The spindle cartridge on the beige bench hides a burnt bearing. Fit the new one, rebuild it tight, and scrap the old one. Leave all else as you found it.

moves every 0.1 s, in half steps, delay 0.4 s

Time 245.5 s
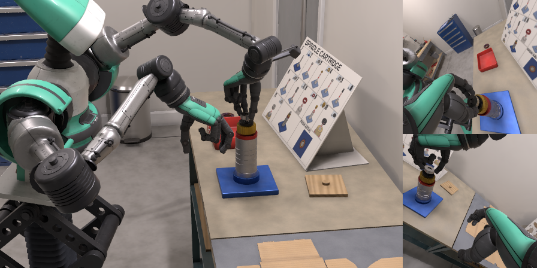C524 R502665593500600500600500507067t515506625i524587626m506587626r490540566l479539560e438646521 L529668648500600500548500412026t515475625i524434626m507434627r490460566l479461560e480609682

L500498500500538500500r500500497l501499497
L500498500500582500500r500500497e477460525
L500498500501608498500t501485496i499508498r500500497l500500498
L499500502503614500500t501483496m500509497r500500497l500500498e480462567
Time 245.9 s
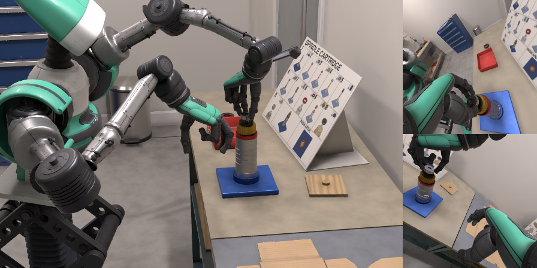C524 R502665593500600500600500507067t515506625i524587626m506587626r490540566l479539560e438646521 L529669648500600500548500412025t515474624i524435625m506434626r490460564l479461557e481609682

L499500502503612500500t501481495i498509497m500510497l500500498
L499500502501612498500t500480494i498510497r500499497l500499498
L499500502500612500500l500499498
L499500502500612500500m499510496
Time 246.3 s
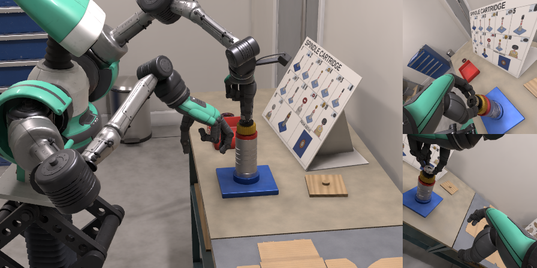C524 R502665593500600500600500507067t515506625i524587626m506587626r490540566l479539560e439647521 L529669648500600500487500401025t516474624i524435626m506434625r490460560l479460555e477603688

L500502503500614500500e483522611
L500502503500614500500r499499499l500499499
L499502504500610500500e486550601
L499502504500608500500
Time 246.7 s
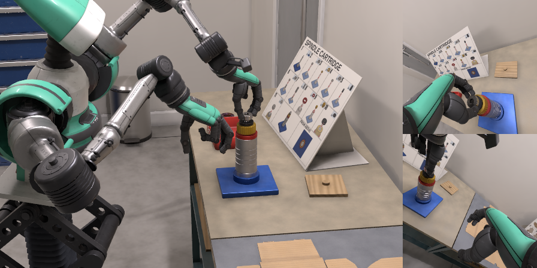C524 R502665593500600500600500507067t515506625i524587626m506587626r490540566l479539560e438646521 L529669648500600500417500445024t516474624i524435625m507435626r490459557l478459552e473599707

L502502504500604500500t499480494r500498499
L502502504499598502500
L502502504499596502500e524590533
L503504503499598502500e542606509
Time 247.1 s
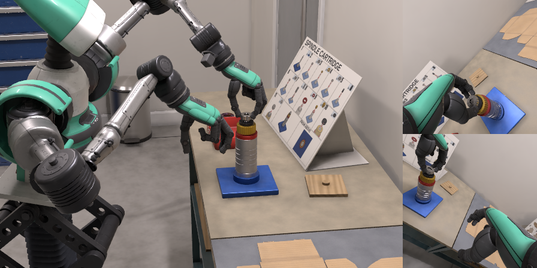C524 R502665593500600500600500507067t515506625i524587626m506587626r490540566l479539560e438647521 L529668647500600501403500526024t516474624i524435626m506434626r490458556l478458551e470606730

Re503502503 L503504505500602503500e544590485
L505504504500608503500
L503504503500600503500
L503502503497562503500
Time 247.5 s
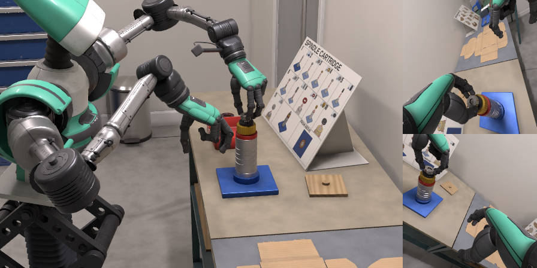C524 R502665593500600500600500507067t515506625i524587626m506587626r490540566l479539560e438646521 L529668648501600501447500585024t516474624i524435625m506434626r490457556l478458551e472622741

Lt498481494
hold
hold
Lt498487497i499507498m500507498
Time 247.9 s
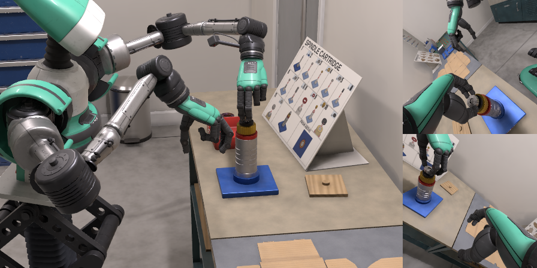C524 R502665593500600500600500507067t515506625i524587626m506587626r490540566l479539560e439647521 L529668648502600500518500598024t516474624i524435626m506434626r490457556l478458551e481635734

Lt499496499i500502499m500502499
Lt500501500i500499500m500499500
Lt500501500i500499500m500499500
Lt500502500i499499500m500498500
Lt500502500i499498500m500498500
Lt499506500i499493500m500493500r500501502l500501501
